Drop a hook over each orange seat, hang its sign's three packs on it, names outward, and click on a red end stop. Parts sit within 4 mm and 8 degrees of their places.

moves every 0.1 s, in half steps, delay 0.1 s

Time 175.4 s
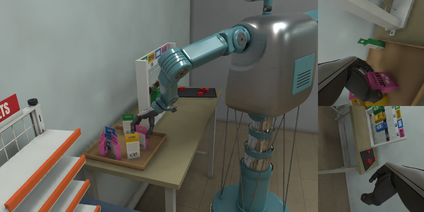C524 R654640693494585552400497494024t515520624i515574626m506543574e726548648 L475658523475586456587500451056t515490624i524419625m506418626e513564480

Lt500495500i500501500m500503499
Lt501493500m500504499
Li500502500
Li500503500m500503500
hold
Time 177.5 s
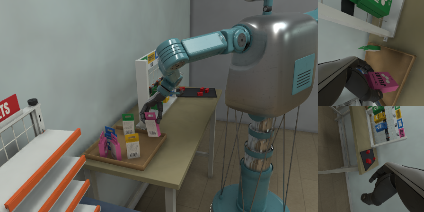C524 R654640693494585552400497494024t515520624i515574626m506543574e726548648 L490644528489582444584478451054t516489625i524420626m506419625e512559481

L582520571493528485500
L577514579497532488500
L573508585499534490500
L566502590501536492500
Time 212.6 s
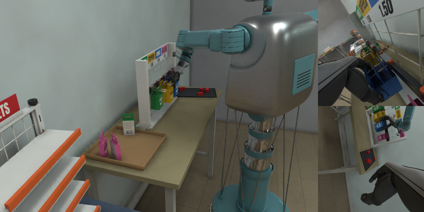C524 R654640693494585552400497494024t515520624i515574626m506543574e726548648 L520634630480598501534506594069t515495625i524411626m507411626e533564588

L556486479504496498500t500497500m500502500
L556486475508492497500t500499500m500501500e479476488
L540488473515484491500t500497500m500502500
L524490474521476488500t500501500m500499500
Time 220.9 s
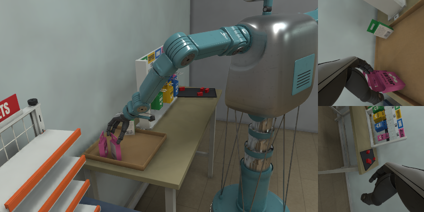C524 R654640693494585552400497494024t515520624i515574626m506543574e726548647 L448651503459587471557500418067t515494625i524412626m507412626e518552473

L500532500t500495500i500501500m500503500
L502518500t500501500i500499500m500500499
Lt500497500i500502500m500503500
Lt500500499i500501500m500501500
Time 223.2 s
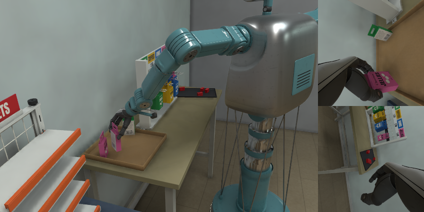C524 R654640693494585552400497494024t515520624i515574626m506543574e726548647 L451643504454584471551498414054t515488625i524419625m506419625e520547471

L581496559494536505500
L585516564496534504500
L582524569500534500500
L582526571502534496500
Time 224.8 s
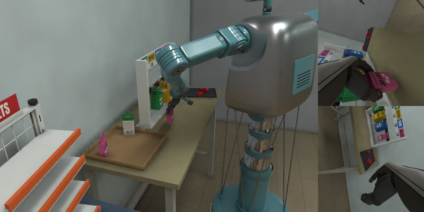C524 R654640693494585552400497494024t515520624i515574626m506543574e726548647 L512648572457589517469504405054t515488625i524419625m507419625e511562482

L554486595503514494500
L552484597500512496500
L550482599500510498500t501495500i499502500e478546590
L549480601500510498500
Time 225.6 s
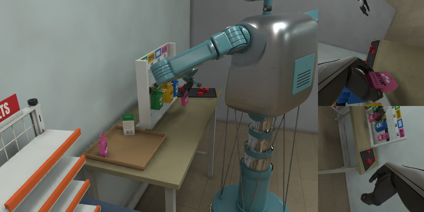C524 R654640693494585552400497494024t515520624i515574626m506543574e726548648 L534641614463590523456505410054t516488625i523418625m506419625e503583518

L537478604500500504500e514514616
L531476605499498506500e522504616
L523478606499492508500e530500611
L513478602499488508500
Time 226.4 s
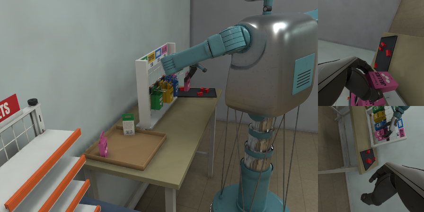C524 R654640693494585552400497494024t515520624i515574626m506543574e726548648 L540633651454587518465500406054t516488625i523418625m506419625e513585559

hold
hold
hold
hold
L500500498
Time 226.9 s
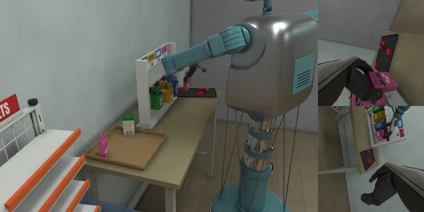C524 R654640693494585552400497494024t515520624i515574626m506543574e726548648 L539633652453586518465501406054t515488624i523418625m506419625e514585560

L500502498
hold
hold
hold
L485498507
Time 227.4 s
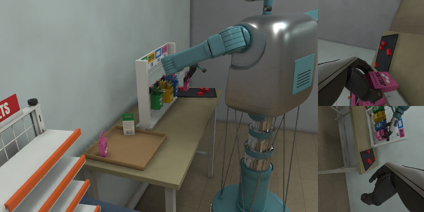C524 R654640693494585552400497494024t515520624i515574626m506543574e726548648 L539633651453586518465501406054t515488624i523418625m506419625e514586560

L471498514
L465498515
L467500513
L461500515
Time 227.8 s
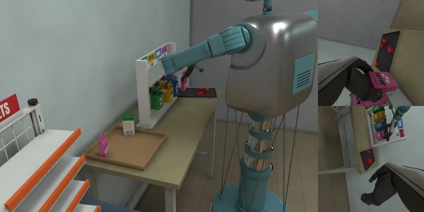C524 R654640693494585552400497494024t515520624i515574626m506543574e726548648 L535633654453586518465500406054t515488624i523418625m506419625e513584560

L454500516
L459500514
L471502510
L486502505
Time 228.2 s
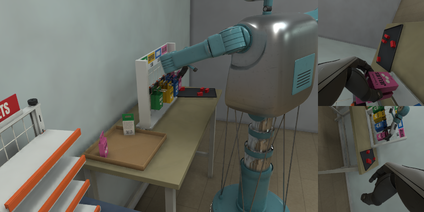C524 R654640693494585552400497494024t515520624i515574626m506543574e726548648 L526633657453586518465500406054t515488624i523418625m506419625e512583560

hold
hold
hold
Lt500498500i500501500m500502500
Lt501500500i500501500m500501500
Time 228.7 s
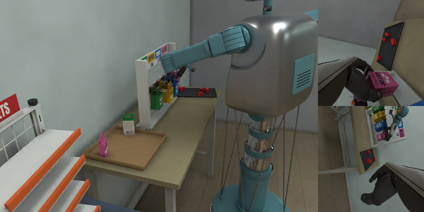C524 R654640693494585552400497494024t515520624i515574626m506543574e726548648 L524634657453586518465501406054t515488624i523418625m506419625e512582560

Lt500501500i500499500m500499500
Lt500502500i500498500m500498500
Lt500502500i500497500m500497500
Lt500503500i500496500m500497500
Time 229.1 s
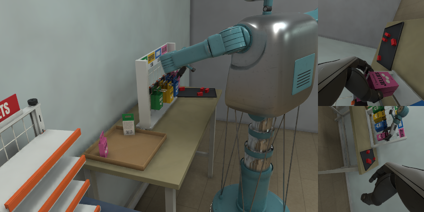C524 R654640693494585552400497494024t515520624i515574626m506543574e726548648 L524634657453586518465501406058t516490624i524417625m507417626e512582560

Lt500506500i500494500m500494500
hold
hold
hold
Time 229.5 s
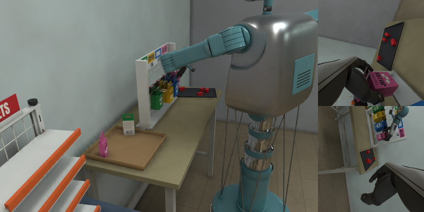C524 R654640693494585552400497494024t515520624i515574626m506543574e726548648 L524634657453586518465501406069t516495624i524411626m507411625e512582560

hold
Lt499500500
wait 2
L521496492
L546494484
L568490476e504504504
L577490467500502500500t500501500i500499500m500499500
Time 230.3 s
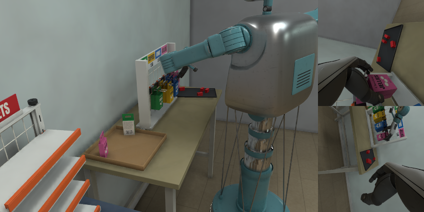C524 R654640693494585552400497494024t515520624i515574626m506543574e726548648 L529633656453586518465501406070t515496624i524411625m507411625e512583559

L569496450502510496500
L550508430505520492500m500499500
L520518409507520491500
L497526395507516493500
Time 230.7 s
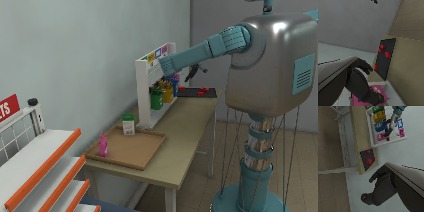C524 R654640693494585552400497494024t515520624i515574626m506543574e726548648 L543632646456587523458503409071t515496624i524410626m507410625e511586554

L480530390505512494500
L471528391502508496500
L465526393500504496500e484476384
L461524394e490466389
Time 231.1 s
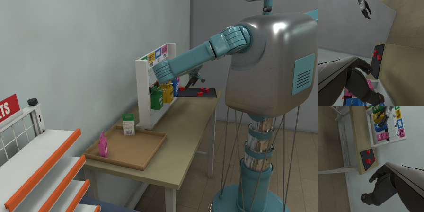C524 R654640693494585552400497494024t515520624i515574626m506543574e726548647 L540638623463588531450509414071t515496624i524410626m507410625e505586529

L455522398498498498500
L451518399498496498500
L447516399498494498500
L444514401496494500500
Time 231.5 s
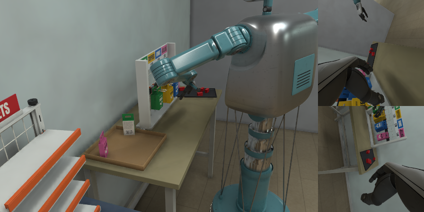C524 R654640693494585552400497494024t515520624i515574626m506543574e726548647 L531642601464588530451510413071t515496624i524410626m507410625e504578505

L442512403496492500500
L438508404496490500500
L434506406496488502500
L434504408496488502500
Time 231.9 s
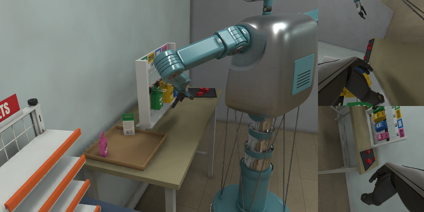C524 R654640693494585552400497494024t515520624i515574626m506543574e726548647 L519645580463589526456508410071t515496624i524410626m507410625e509566487

L432502410494486501500
L429500412494486501500
L425496415494484501500
L423494417494484501500
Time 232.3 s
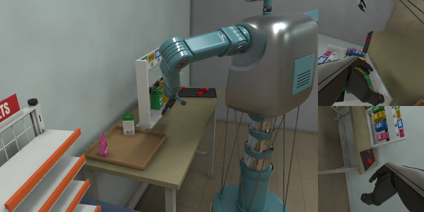C524 R654640693494585552400497494024t515520624i515574626m506543574e726548647 L504645561460590519465504407071t515496624i524410626m507410625e515553476

L421492419494484501500
L421490421494482503500
L418488423492482503500
L416486426492482503500
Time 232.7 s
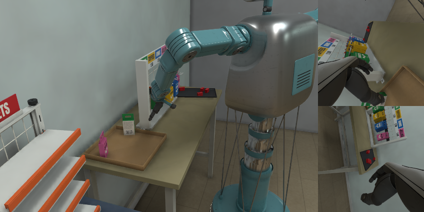C524 R654640693494585552400497494024t515520624i515574626m506543574e726548647 L487643543457590511476500403071t515496624i524410626m507410625e520546471

L414482430492482503500
L412480432492482503500
L409480434492482503500
L407480438492482505500
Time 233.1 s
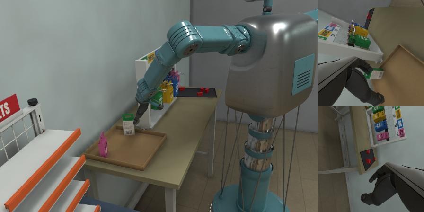C524 R654640693494585552400497494024t515520624i515574626m506543574e726548647 L469640527455589500489494401071t515496624i524410626m507410625e521541472

L407478442492482505500
L404480445492484505500
L404488449490488505500
L407498456490490505500
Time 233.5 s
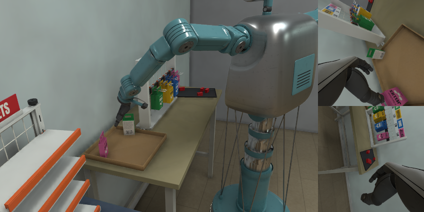C524 R654640693494585552400497494024t515520624i515574626m506543574e726548647 L449635514453587489502488401071t515496624i524410626m507410625e517540476

L430516470490494505500
L459530482492496505500
L483524492
L494510499498500502500
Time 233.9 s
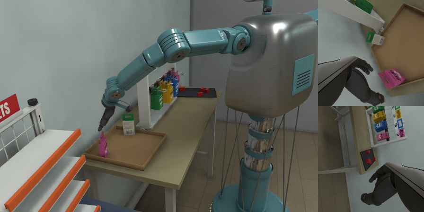C524 R654640693494585552400497494024t515520624i515574626m506543574e726548647 L434638507451585480507481402071t515496624i524410626m507410625e512549480

hold
hold
hold
hold
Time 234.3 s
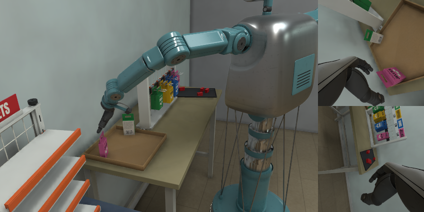C524 R654640693494585552400497494024t515520624i515574626m506543574e726548647 L433639507451584479507480402071t515496624i524410626m507410625e512551480

L500498500
hold
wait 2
L502516500
L502534500
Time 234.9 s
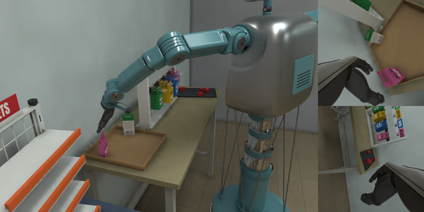C524 R654640693494585552400497494024t515520624i515574626m506543574e726548647 L433639507451584479507480402071t515496624i524410626m507410625e512551480

L502552500
L500562500
L502562500
L502552502t500497500i500502500m500503500
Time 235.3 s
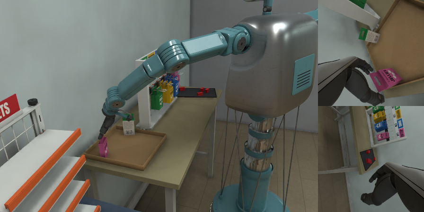C524 R654640693494585552400497494024t515520624i515574626m506543574e726548647 L433649507451585479507480402071t515496624i524410626m507410625e512559481

L500542502t500495500i500504500m500505500
L500532500i500504500m500504500
L500518500t500496500i500501500
L500506500t500499500i500501500
